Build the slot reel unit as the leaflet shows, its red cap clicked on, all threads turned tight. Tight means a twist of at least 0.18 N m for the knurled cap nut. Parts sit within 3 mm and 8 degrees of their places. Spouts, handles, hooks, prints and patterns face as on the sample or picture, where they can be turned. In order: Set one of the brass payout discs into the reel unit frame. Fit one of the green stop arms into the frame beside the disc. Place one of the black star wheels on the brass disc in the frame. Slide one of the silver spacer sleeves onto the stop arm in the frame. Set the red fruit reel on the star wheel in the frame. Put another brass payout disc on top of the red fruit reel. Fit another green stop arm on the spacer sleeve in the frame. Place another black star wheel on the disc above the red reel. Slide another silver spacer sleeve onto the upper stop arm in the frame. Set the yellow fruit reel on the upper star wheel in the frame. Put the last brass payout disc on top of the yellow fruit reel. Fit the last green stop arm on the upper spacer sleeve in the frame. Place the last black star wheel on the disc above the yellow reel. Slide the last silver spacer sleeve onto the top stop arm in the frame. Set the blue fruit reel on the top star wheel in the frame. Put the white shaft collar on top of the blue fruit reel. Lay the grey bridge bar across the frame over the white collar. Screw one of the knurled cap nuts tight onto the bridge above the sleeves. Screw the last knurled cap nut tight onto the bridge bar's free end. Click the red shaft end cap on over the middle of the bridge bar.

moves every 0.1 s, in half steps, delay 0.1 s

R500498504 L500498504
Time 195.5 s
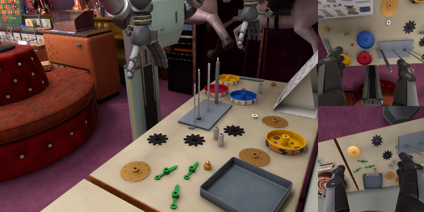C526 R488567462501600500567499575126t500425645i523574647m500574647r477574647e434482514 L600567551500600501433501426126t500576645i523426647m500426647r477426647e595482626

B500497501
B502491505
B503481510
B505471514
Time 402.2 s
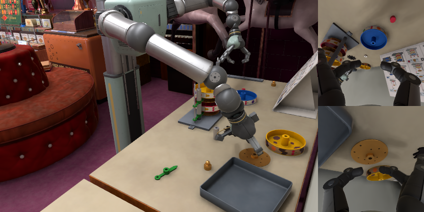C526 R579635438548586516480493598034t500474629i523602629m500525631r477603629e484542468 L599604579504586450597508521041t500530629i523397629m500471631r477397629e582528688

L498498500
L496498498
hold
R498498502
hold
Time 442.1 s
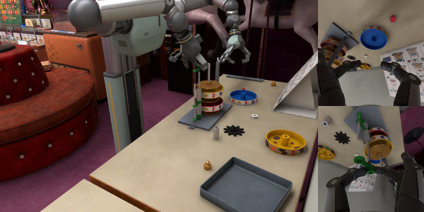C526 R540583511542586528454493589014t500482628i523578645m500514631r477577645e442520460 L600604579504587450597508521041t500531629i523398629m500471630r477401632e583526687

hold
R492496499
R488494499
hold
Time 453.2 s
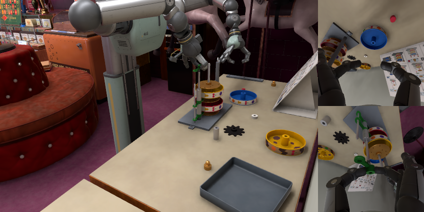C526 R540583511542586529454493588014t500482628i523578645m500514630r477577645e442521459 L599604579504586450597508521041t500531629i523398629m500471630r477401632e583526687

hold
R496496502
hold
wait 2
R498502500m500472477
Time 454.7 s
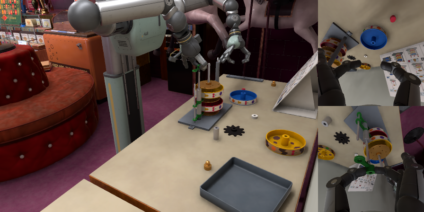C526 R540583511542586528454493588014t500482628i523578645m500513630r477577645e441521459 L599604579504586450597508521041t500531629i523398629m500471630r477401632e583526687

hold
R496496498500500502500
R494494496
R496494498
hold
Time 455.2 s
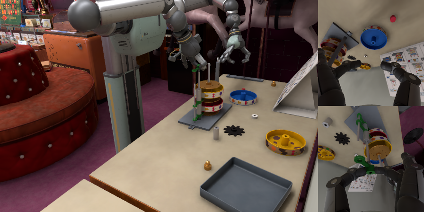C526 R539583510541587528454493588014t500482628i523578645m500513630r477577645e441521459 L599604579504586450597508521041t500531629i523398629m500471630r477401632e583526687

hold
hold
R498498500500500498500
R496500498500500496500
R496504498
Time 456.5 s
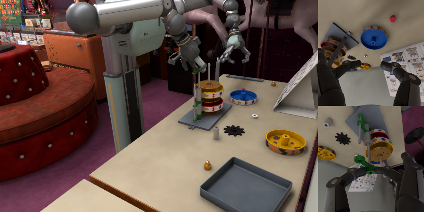C526 R539585510543586528454495589014t500482628i523578645m500513630r477577645e440523459 L599604579504586450597508521041t500531629i523398629m500471630r477401632e583526687

R498536500500490500500
R498542500500488500500
R496536500500488500500
R496520500
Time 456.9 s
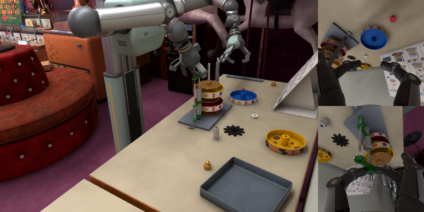C526 R539593510541586531448494585014t500482628i523578645m500514630r477577645e441526459 L599604579504586450597508521041t500531629i523398629m500471630r477401632e583526687

hold
hold
R498498500
R498502500
R498508500500500498500
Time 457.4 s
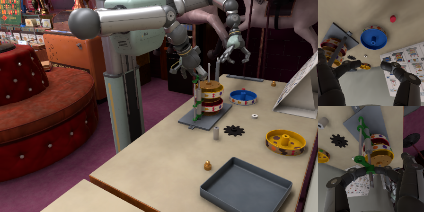C526 R539594510540586531446494584014t500482628i523578645m500513630r477577645e441527458 L599604579504586450597508521041t500531629i523398629m500471630r477401632e583526687

R498510498
R498510498
R498508500
R498508500
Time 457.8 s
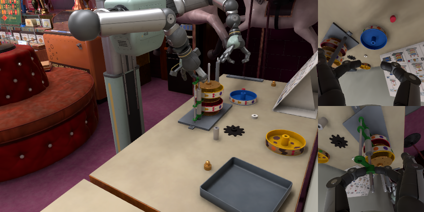C526 R539597510541586532446495584014t500482628i523578645m500514630r477577645e441528458 L599603579504586450597508521041t500531629i523398629m500471630r477401632e583526687

R498506500
R498502500
hold
hold
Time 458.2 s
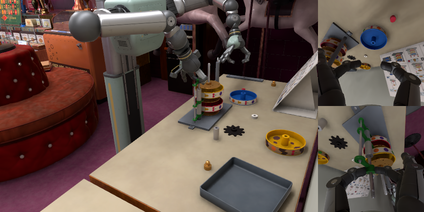C526 R539598510541586531446495584014t500482628i523578645m500514630r477577645e441529458 L599604579504586450597508521041t500531629i523398629m500471630r477401632e583526687

R498504500t500517489m500473480
R496518500
R496528500
R498528500
R498520500
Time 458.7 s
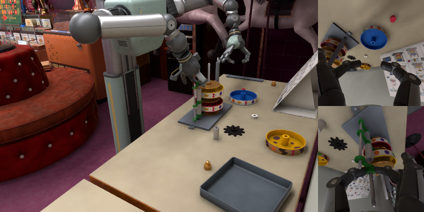C526 R539602510541586532446495584014t500482628i523578645m500514631r477577645e441531458 L599604579504586450597508521041t500531629i523398629m500471630r477401632e583526687

R496514500
R496510500
hold
hold
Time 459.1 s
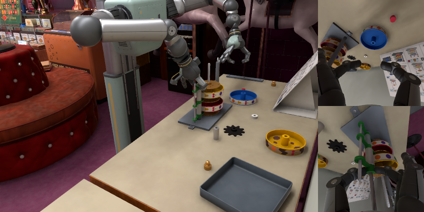C526 R539606510541585532446495584014t500482628i523578645m500514631r477577645e441532458 L599604579504586450597508521041t500531629i523398629m500471630r477401632e583526687

hold
hold
R498506500
R498510500
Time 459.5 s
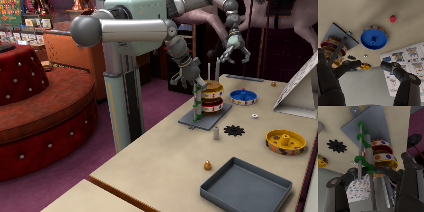C526 R539606510541585532446495584014t500482628i523578645m500514631r477577645e441532458 L599604579504586450597508521041t500531629i523398629m500471630r477401632e583526687

R496498500
hold
hold
hold
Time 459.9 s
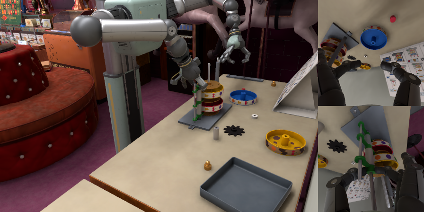C526 R539606510541586532446495584014t500482628i523578645m500514631r477577645e442532458 L600604579504586450597508521041t500531629i523398629m500471630r477401632e583526687

hold
hold
R498498500t500512493m500479487
Rt500504498m500493497
Rt500499500m500499500
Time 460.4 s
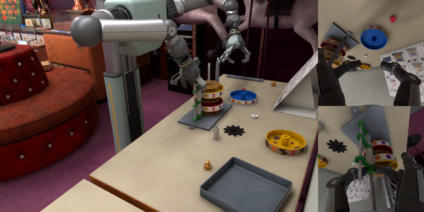C526 R539606510541586532446495584014t500482628i523578645m500514631r477577645e441532458 L599604579504586450597508521041t500531629i523398629m500471630r477401632e583526687

R498498500m500501500
Rt500499500
R498496500t500499500m500500499
R498484502t500496500m500502500
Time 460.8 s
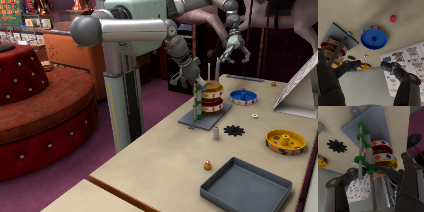C526 R539605510541586532446495584017t500481628i523578645m500516631r477577645e441532458 L599604579504586450597508521041t500531629i523398629m500471630r477401632e583526687

R500468502t500492500i500509495m500508499r500509495
R500446502500498500500t500492500i500514492m500510499r500516491
R498430502t500496500i500519488m500506499r500517491
R498422502t500499501i500515490m500502500r500513492
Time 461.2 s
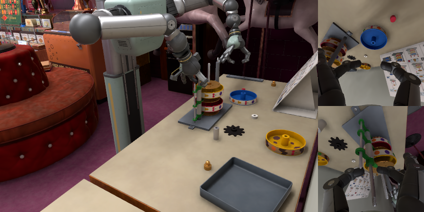C526 R539599510541586532446495584029t500475628i523584642m500522631r477584642e441530458 L599604579504587450597508521041t500531629i523398629m500471630r477401632e583526687

R500422502i500511492r500511492
R504432498500502500500i500507495r500505495e504466504
R508454495500506500500t500501500r500504497
R521478486500512500500r500504496
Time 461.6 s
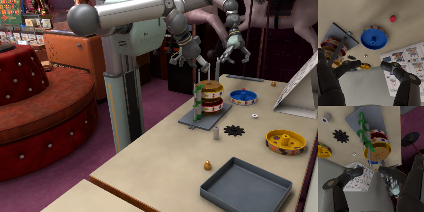C526 R540583509541586531446495584032t500474629i523601631m500524631r477599633e441523459 L599604579504586450597508521041t500531629i523398629m500471630r477401632e583526687

R536502475500520500500i500502498
R549514464500528500500r500502498
R558520459500532502500
R564522453500536502500
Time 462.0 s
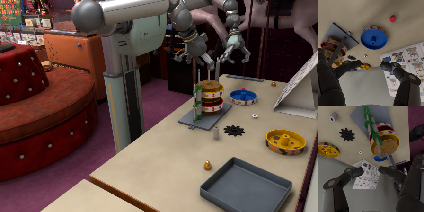C526 R547582504545586526459494591032t500474629i523601631m500524631r477602629e445522459 L599604579504586450597508521041t500531629i523398629m500471630r477401632e583526687

R566522453500538500500
R566522453500538500500e557498509
R566526453500538500500
R562536457498536500500
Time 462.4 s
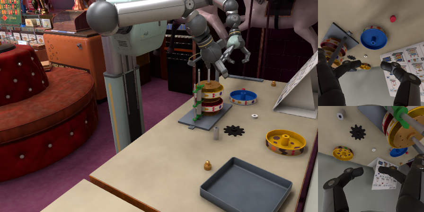C526 R563587494549586513485493599032t500474629i523601631m500524631r477602629e457523460 L599604579504587450597508521041t500531629i523398629m500471630r477401632e583526687

R551556462498532500500
R534574475498524500500
R513590487498516500500
R496602498
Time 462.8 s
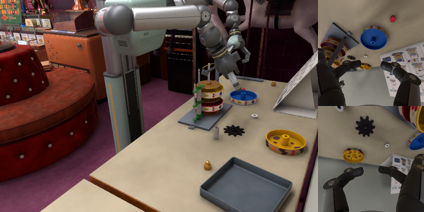C526 R575599486550587502509493599032t500474629i523601631m500524631r477602629e468527462 L600604579504586450597508521041t500531629i523398629m500471630r477401632e583526687

R486604503500502498500e502546498
R484596505e500542498
R486586505
R490570505
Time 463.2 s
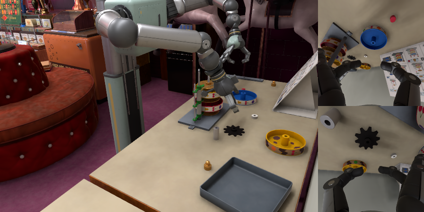C526 R574621486550587500513493599032t500474629i523601631m500524631r477602629e470537462 L599604579504586450597508521041t500531629i523398629m500471630r477401632e583526687

R494552503
R496534502
R498522500
R498510500
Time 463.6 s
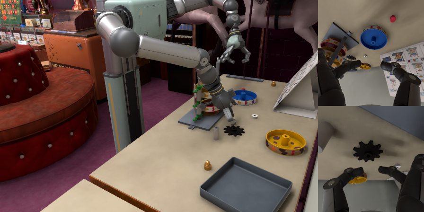C526 R573634486550586500513493599032t500474629i523601631m500524631r477602629e470544462 L599604579504586450597508521041t500531629i523398629m500471630r477401632e582526687

R498502502
hold
hold
hold
R502520498t500499500m500501500
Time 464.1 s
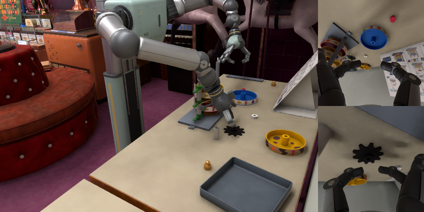C526 R573635486550586500513493599032t500474629i523601631m500524631r477602629e470545463 L599604579504586450597508521041t500531629i523398629m500471630r477401632e583526687

R506540495498500500500
R504546496
R500536498
R498522500
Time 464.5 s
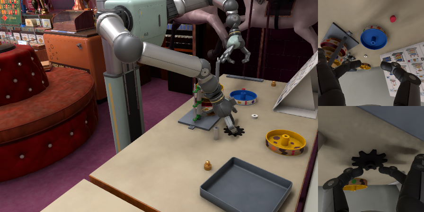C526 R574643486550587499513494599033t500474629i523601631m500525631r477602629e472549464 L600604579504586450597508521041t500531629i523398629m500471630r477401632e583526687

hold
Ri500502499
hold
Rt500499501i500502498
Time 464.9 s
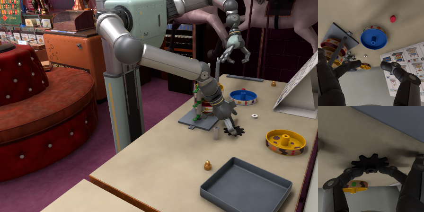C526 R574645485550586499513494599033t500474628i523601630m500525631r477602629e473551464 L599603579504586450597508521041t500531629i523398629m500471630r477401632e583526687

Ri500501499
Rt500499502
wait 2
R494502503502500500500
R492502505
hold
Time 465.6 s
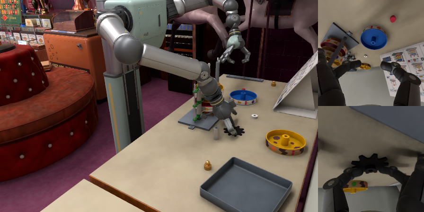C526 R574645486551586499513494599033t500474629i523602629m500525631r477602629e472551464 L599604579504586450597508521041t500531629i523398629m500471630r477401632e583526687

R494504503502502500500t500499501
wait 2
Rt500501501m500498500
Rt500505500m500495500
hold
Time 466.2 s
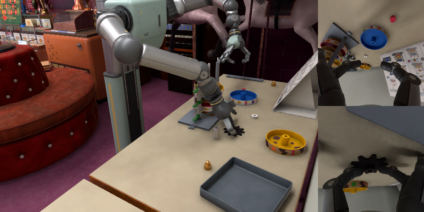C526 R574645486551586499514493599033t500474629i523602629m500524631r477602629e472551464 L599604579504586450597508521041t500531629i523398629m500471630r477401632e583526687

Rm500495500
Rt500503500m500495500
Rm500495500
Rt500503500m500495500
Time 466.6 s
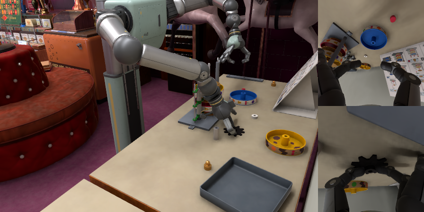C526 R574645486551586499514493599023t500478628i523602629m500519631r477602629e472551464 L599604579504586450597508521041t500531629i523398629m500471630r477401632e583526687

Rt500498501m500498500
Rt500505498i500498502m500490495r500498502
Rt500512494i500494505m500480487r500495504
R496502502t500517490m500474481r500494505
Ri500494505r500494505
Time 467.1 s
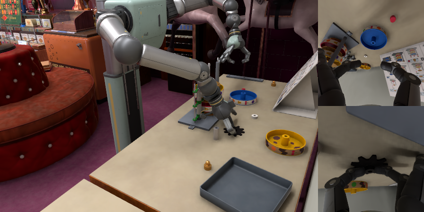C526 R574645486551586499514493599018t500479628i523600632m500515630r477599632e472551464 L599604579504586450597508521041t500531629i523398629m500471630r477401632e583526687

Rt500519490i500494505m500473481r500494505
Ri500494505r500493505
Ri500494505r500493505
R496500500t500518489i500493505m500472480r500493504
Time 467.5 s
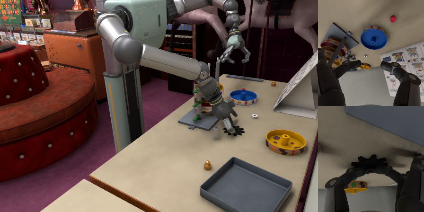C526 R574645486551586500513493599018t500480629i523598633m500515631r477592637e472551464 L599603579504586450597508521041t500531629i523398629m500471630r477401632e583526687

R498490500i500492506r500493504e504488500
R498472498r500493504
R500448498i500493505r500493504
R498430500t500515490i500496503m500476484r500493503
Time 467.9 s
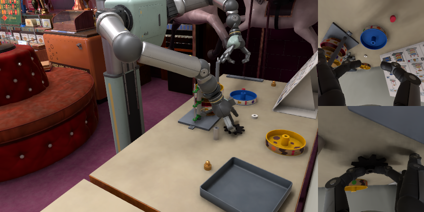C526 R574641486550587500514493599017t500480629i523591639m500515631r477584642e472549464 L600604579504587450597508521041t500531629i523398629m500471630r477401632e583526687

R498410502500500500500t500512493i500497502m500481489r500494503
R500396502t500513492m500479487
R502388500t500515491m500477485e496442498 Le502498496
R500388500t500517489i500500499m500475482r500499500e498440500
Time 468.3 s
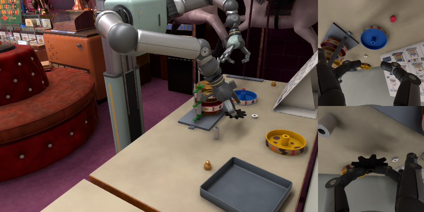C526 R574621486550586500513493599017t500480629i523588641m500515631r477578645e469540462 L599604579504586450597508521041t500531629i523398629m500471630r477401632e583526687

R500386500t500518488i500501499m500472480e498444502
R500386502i500501499e498446504
R500388502i500496502e500448506
R498392506502498500500r500501500e499450508
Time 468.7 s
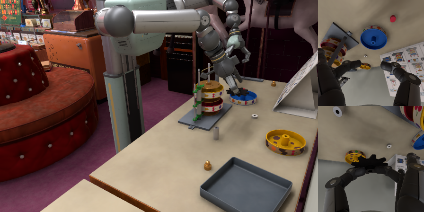C526 R574597486550586499513493599017t500480629i523588640m500515631r477577645e468527462 L599604579504586450597508521041t500531629i523398629m500471630r477401632e583526687

R490398519502496500500
R481414537500492500500i500496502
R471434562500486500500
R461458581500480500500
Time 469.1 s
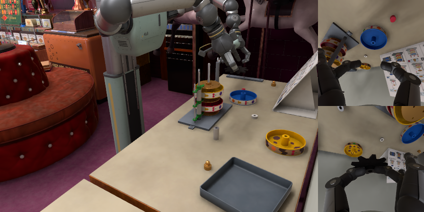C526 R571577492550586502509493599017t500480629i523582643m500515631r477578645e466517463 L599604579504586450597508521041t500531629i523398629m500471630r477401632e583526687

R454478593500476500500t500519488i500497501
R452490596500476500500e496490502
R452496596502476500500e500492502
R454496593502478500500i500498501e506490504
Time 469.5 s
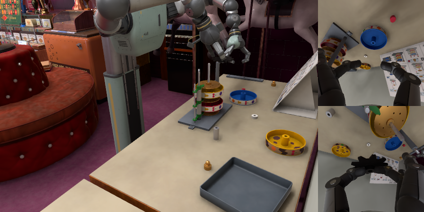C526 R561573512549586510491493599017t500480629i523579645m500515631r477578645e464514464 L599604579504586450597508521041t500531629i523398629m500471630r477401632e583526687

R461498579502480500500
R469502564500484500500
R481508541500490500500
R488512521
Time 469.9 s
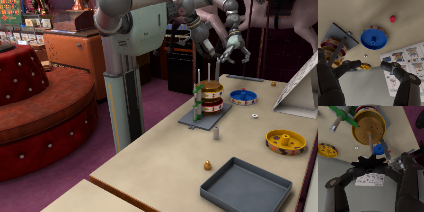C526 R553574528547587517478493597017t500480629i523577645m500515631r477578645e466513465 L599604579504586450597508521041t500531629i523398629m500471630r477401632e583526687

R493510507502498500500
R496502502
hold
hold
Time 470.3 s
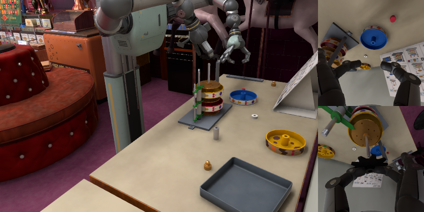C526 R552576530547586518477492597017t500480629i523577645m500515631r477578645e466514465 L599604579504586450597508521041t500531629i523398629m500471630r477401632e583526687

R496508500
R494518500
R494520500
R494516500
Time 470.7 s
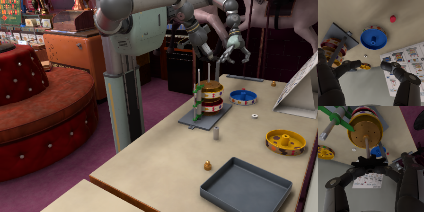C526 R552578530547586518477492597017t500480629i523577645m500515631r477578645e466515464 L599604579504586450597508521041t500531629i523398629m500471630r477401632e583526687

hold
hold
R498498500
hold
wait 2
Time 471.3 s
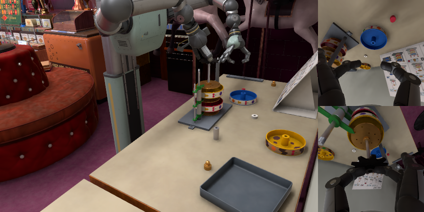C526 R552580530547586518477492597017t500480629i523577645m500515631r477578645e466516464 L599604579504586450597508521041t500531629i523398629m500471630r477401632e583526687

R498500500
R498504500498500500500
R498508500
R498508500498500500500
R498508500
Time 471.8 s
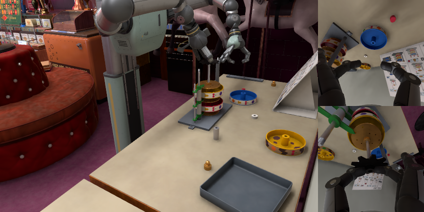C526 R552582530547587517477493597017t500480629i523577645m500515631r477578645e467517464 L599604579504586450597508521041t500531629i523398629m500471630r477401632e583526687

R496508500
R496508500
R498508500
R498508500
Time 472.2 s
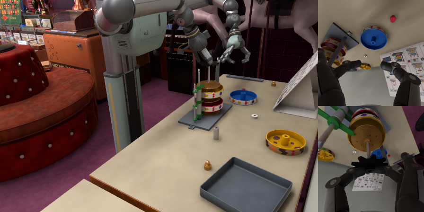C526 R552584530547587517477494597017t500480629i523577645m500515631r477578645e468518464 L599604579504586450597508521041t500531629i523398629m500471630r477401632e583526687

R498504500
hold
R498498500
hold
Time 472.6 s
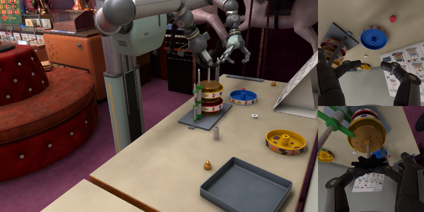C526 R552585530547587517477494597017t500480629i523577645m500515631r477578645e468519464 L599604579504586450597508521041t500531629i523398629m500471630r477401632e583526687

hold
R498506500
R498526500
R498550500500502500500
R498572498
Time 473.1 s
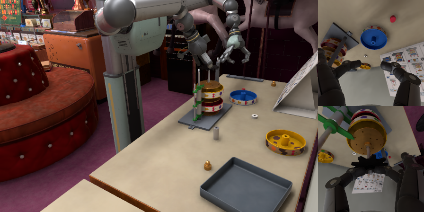C526 R552589530547587517477494597017t500480629i523577645m500515631r477578645e468521463 L599603579504586450597508521041t500531629i523398629m500471630r477401632e583526687

R498574498500502500500
R498554500
R498532500498502500500
R498520500
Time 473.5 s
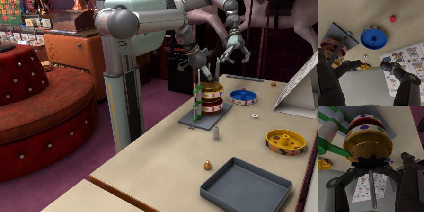C526 R552603530547587516478493597017t500480629i523577645m500515631r477578645e470530463 L599604579504586450597508521041t500531629i523398629m500471630r477401632e583526687

R498508500
R498502500
hold
hold
R498498500
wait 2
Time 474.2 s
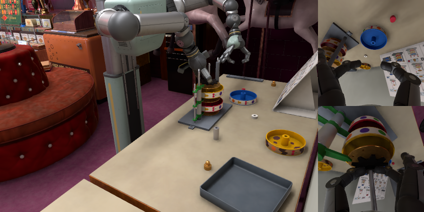C526 R552605530547587516479494598017t500480629i523577645m500515631r477578645e471531463 L599604579504586450597508521041t500531629i523398629m500471630r477401632e583526687

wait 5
Rt500514492m500477485
Rt500505498m500491496
Rt500499500m500499500
Rm500501500
Rt500499500
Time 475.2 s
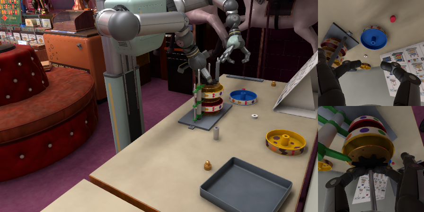C526 R552605530547587516479494598018t500479629i523577645m500516632r477578645e471531463 L599603579504586450597508521041t500531629i523398629m500471630r477401632e583526687

Rt500499500m500501500
Rt500496500m500503500
Rt500493500i500508496m500508499r500508496
Ri500514492m500510499r500514492
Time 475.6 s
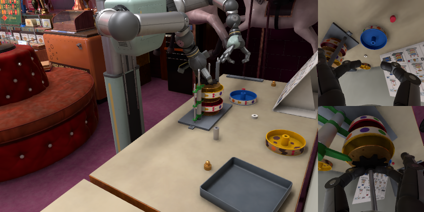C526 R552605530547587516479494598023t500477629i523577645m500518632r477578645e471531463 L599604579504586450597508521041t500531629i523398629m500471630r477401632e583526687

Rt500497500i500514492m500507499r500517489
Ri500513491m500502500r500515489
Ri500511492r500511492
Ri500509493m500499500
